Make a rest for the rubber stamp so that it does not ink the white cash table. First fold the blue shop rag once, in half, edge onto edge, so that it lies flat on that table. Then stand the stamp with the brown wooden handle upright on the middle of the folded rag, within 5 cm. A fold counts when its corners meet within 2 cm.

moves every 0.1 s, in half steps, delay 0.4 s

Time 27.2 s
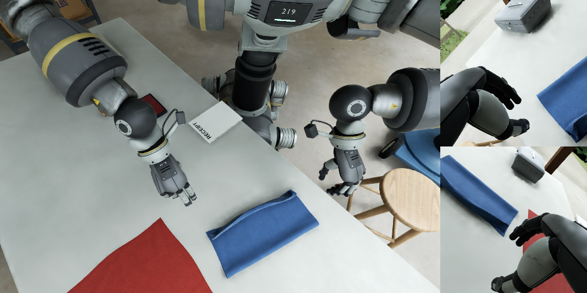C560 R479618292510599507549501413053t513508605i520574606m505573605r492533555l482533549e414532350 L570614291492600496459501591022t513478605i518444605m504443605r490443602l477441592e638550315

R480496519503494499500e488630578 L517490498
R483494522e506666579 L516488500500500500500
R477496524501498498500e518632565 L517490498
R469498531500496500500e522584558 L522490498
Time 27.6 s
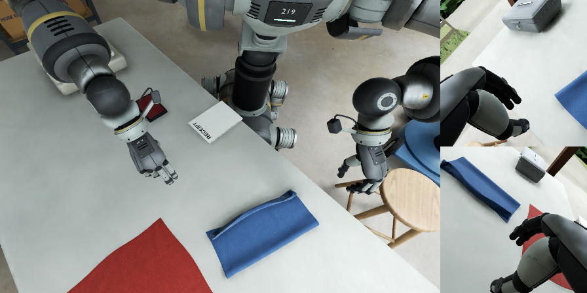C560 R469615301512599508553500415060t513503605i520576605m505575605r492534556l482533550e407539372 L577610291492600496460501591022t513478605i518444605m504443605r490443602l477441592e648547324

R449496549503494499500e529576578 L532484500
R428492567504492498500e540574592 L538480498
R420494577504490498500e542556593 L532482500
R420496577504490498500 L523488499
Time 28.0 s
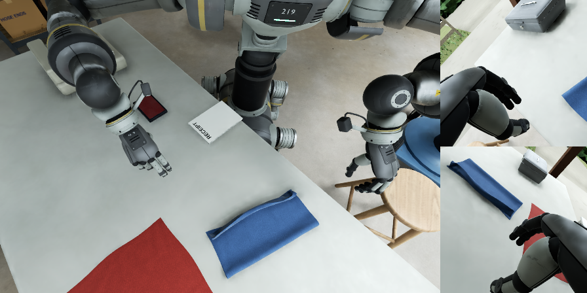C560 R464614306513599509555500417060t513503605i520576606m505576605r492534556l482533550e407568388 L581608291492600496460500591022t513478605i518444605m504443605r490443602l477441592e651546328

R419500574504490498500 L514494499
R419502574502488497500 L510494499
R421504575502488497500 L506496501
R421506575504490498500 L504498500
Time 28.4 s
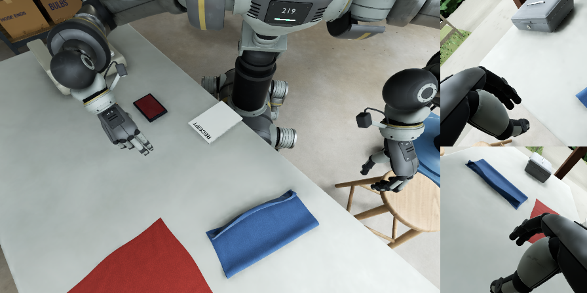C560 R449613321514598511561501420060t513503605i520576606m505576605r492534556l482533550e415583406 L588604291492600496460501591022t513478605i518444605m504443605r490443602l477441592e657545337

R422510573504490498500
R421512575504490498500
R421510575504490498500
R422510573504490498500e498474520
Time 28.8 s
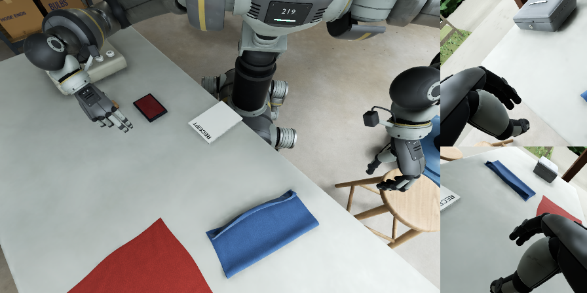C560 R432613337515598513567500426060t513503605i520576606m505576605r492534556l482533550e423588419 L590603290492600496460500591022t513478605i518444605m504443605r490443602l477441592e659545340

R427510569504490498500e492460518
R435510562503492499500e486446520
R451508546503494499500e486452513
R467504530e491474504
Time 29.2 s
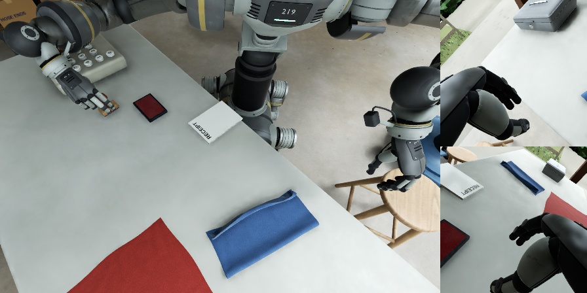C560 R415616353517597517572499430060t513503605i520576606m505576605r492534556l482533550e426587426 L591603290492600496459501591022t513478605i518444605m504443605r490443602l477441592e659545340

R486502513500498500500e497492501
hold
R501500498
hold
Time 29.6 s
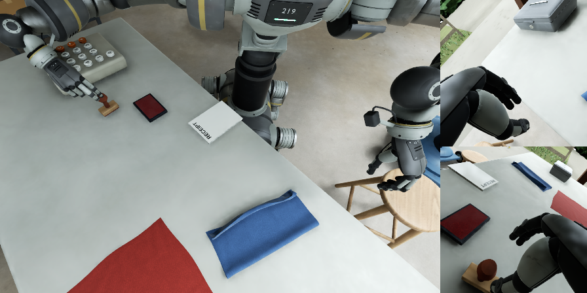C560 R403617365517597519575500434060t513503605i520576606m505576605r492534556l482533550e424578430 L591603290492600496459501591022t513478605i518444605m504443605r490443602l477441592e659545340

hold
R507508508
R512516516502500501500
R513532517
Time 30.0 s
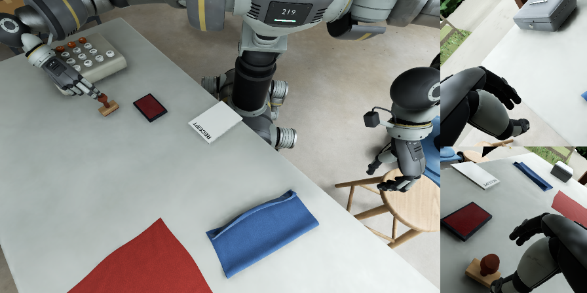C560 R402617366517597519576499435060t513503605i520576606m505576605r492534556l482533550e424577430 L591603290492600496459501591022t513478605i518444605m504443605r490443602l477441592e659545340

R509548512
R504558505
R502560501
R500560500
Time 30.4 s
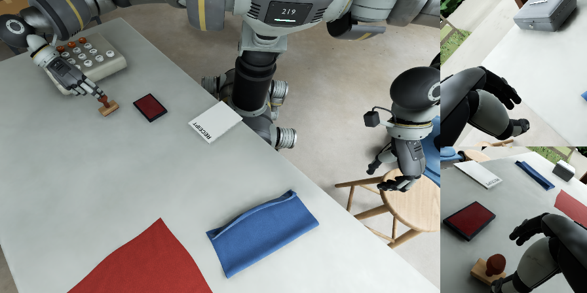C560 R403620368516597520576500435060t513503605i520576606m505576605r492534556l482533550e425577431 L591603290492600496459501591022t513478605i518444605m504443605r490443602l477441592e659545340

R499558502
R500548500
R500536500
R500518500
